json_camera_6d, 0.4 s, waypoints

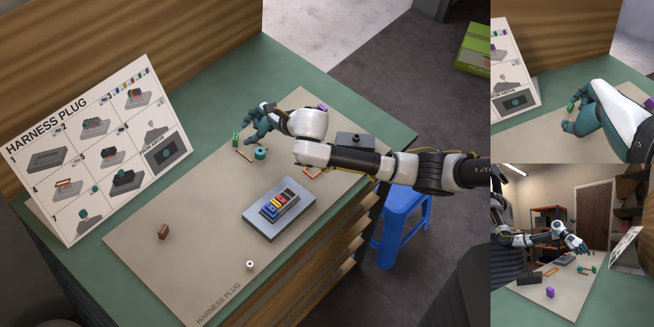R 4 -80 1468, -64 51 58, -10 -80 59, 25, tips 15 19 124, 15 75 126, 6 43 74, -10 40 66, -22 39 59. Base. Camera 1247, 1 -60 -80
{"arm": {"position": [0.004, -0.080, 1.468], "rotation": [-0.762, -0.320, -0.563, -0.100, -0.801, 0.590], "gripper": 0.025, "thumb": [0.015, 0.019, 0.124], "index": [0.015, 0.075, 0.126], "middle": [0.006, 0.043, 0.074], "ring": [-0.010, 0.040, 0.066], "little": [-0.022, 0.039, 0.059]}, "base": [0.000, 0.000, 0.000]}

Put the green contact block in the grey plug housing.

{"arm": {"position": [-0.022, -0.098, 1.521], "rotation": [-0.764, -0.443, -0.469, 0.101, -0.800, 0.591], "gripper": 0.026, "thumb": [0.015, 0.019, 0.124], "index": [0.015, 0.075, 0.126], "middle": [0.006, 0.043, 0.073], "ring": [-0.010, 0.040, 0.065], "little": [-0.022, 0.039, 0.059]}, "base": [0.000, 0.000, 0.000]}
